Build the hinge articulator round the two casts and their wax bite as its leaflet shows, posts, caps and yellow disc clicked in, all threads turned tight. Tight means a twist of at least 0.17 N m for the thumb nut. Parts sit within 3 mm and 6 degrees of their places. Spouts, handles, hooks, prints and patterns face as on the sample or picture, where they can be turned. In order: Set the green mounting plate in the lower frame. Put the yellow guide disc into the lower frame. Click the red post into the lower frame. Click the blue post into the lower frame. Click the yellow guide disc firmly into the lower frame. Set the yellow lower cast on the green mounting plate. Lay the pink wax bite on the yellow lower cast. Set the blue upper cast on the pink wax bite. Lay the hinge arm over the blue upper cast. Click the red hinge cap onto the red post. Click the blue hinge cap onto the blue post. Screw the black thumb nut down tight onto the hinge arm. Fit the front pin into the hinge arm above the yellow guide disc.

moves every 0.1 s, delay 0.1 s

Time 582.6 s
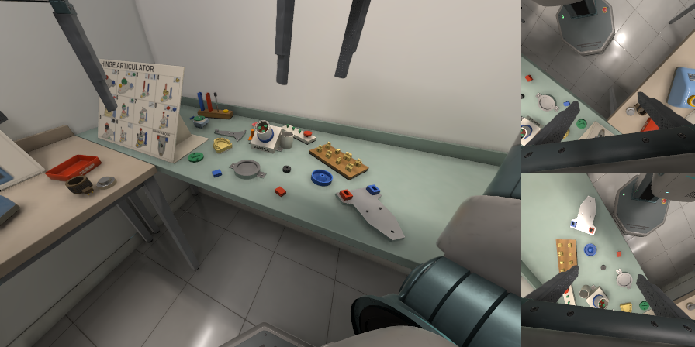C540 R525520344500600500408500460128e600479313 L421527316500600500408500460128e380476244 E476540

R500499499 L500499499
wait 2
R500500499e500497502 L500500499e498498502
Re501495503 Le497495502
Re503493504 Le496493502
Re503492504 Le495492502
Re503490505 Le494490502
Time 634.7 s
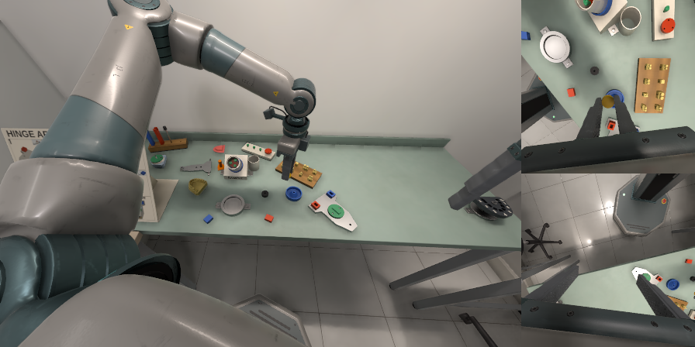C547 R604569286500600500410500543128e644493211 L529614346499600500553501585026e449514358 E525547

L560513461500520499500
L560513461500519499500
L559515461500519499500
L560515460500518499500
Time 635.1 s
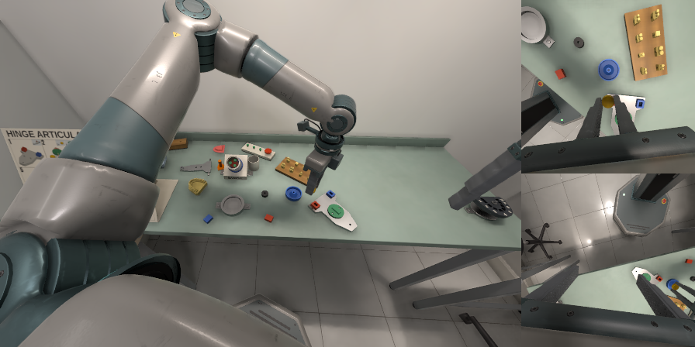C547 R604569286500600500410500543128e643493211 L547618335499600500568501573026e471518356 E525547

L559517461500517499500e566517483
L558518462500516499500
L554520464500514499500
L549521468500512499500
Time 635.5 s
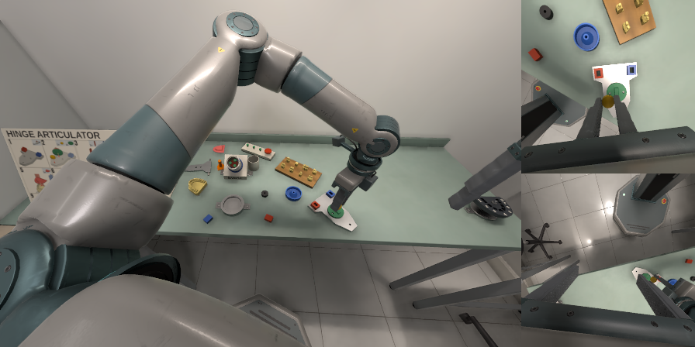C547 R604569286500600500410500543128e643493211 L568625322499600500582501558026e492523350 E525547

L535521476500509499500
L520519486
L508513494
L502506498500501499500
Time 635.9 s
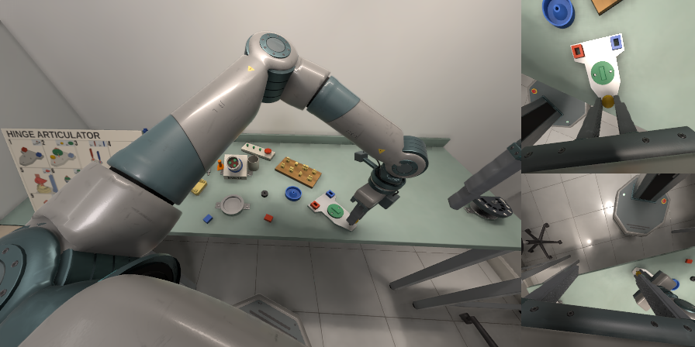C547 R603569286500600500410500543128e643493211 L575630317499600500585500553026e502529347 E525547

hold
L499500499
hold
hold
hold
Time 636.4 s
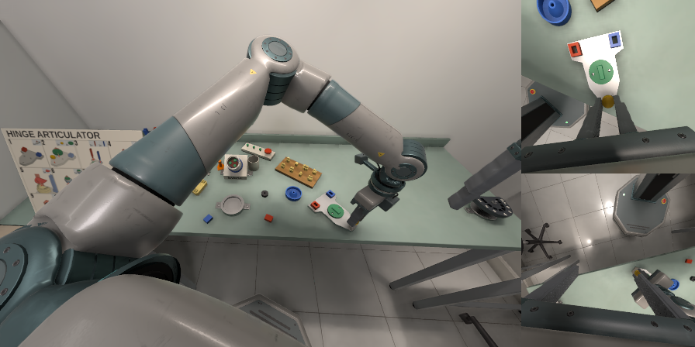C547 R604569286500600500410500543128e643493211 L575631317500600500585500552026e503530346 E525547

hold
L497499500
L496499500
hold
hold
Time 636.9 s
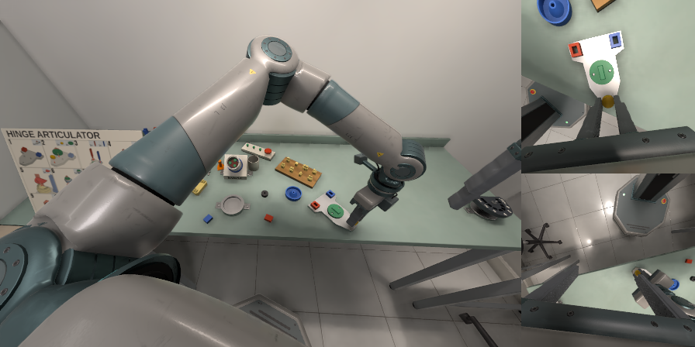C547 R604569286500600500410500543128e643493211 L574631317500600500585500552026e502530347 E525547

hold
L498505501
L498510501
L498514501
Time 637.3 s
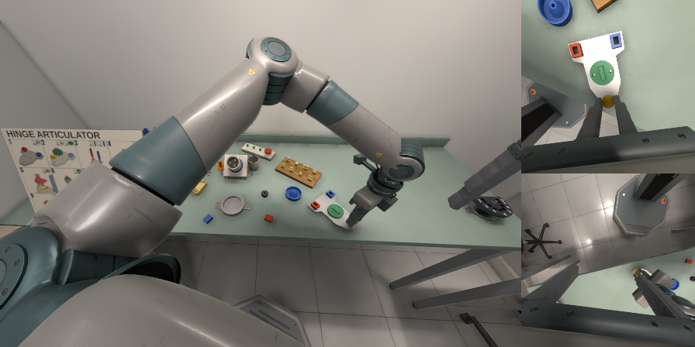C547 R604569286500600500410500543128e643493211 L574633318500600500585500552026e502531347 E525547

L499513500
L499512500
L499510499
L499510499
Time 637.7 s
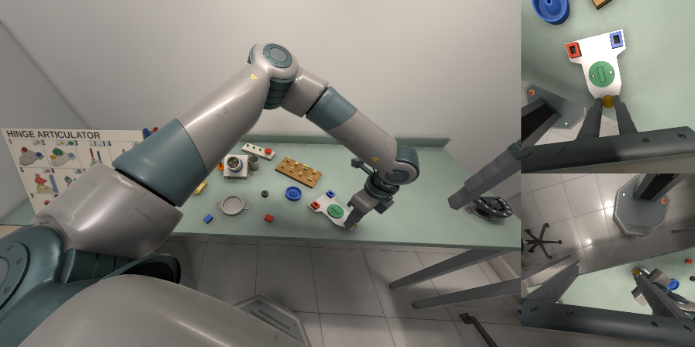C547 R604569286500600500410500543128e644493212 L575635318500600500585500552026e503532347 E525547

hold
hold
hold
hold
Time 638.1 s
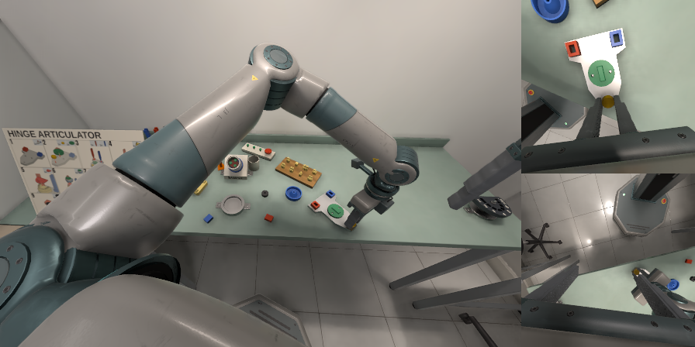C547 R604569286500600500410500543128e644493212 L575636318500600500585500552026e503533348 E525547

L498503501
L498497501
L498491501
L498487500
L498487499
